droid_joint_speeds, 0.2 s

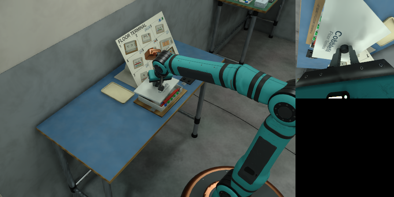R joints 12 -10 118 -17 50 40, 603 -168 106, 33 -30 -90, 69 72 1, 25. Camera 47 754 1010, 40 -61 -69, -83 -55 0

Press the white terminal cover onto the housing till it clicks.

[0.07, 0.03, 0.14, -0.09, -0.13, 0.19, 0.85]
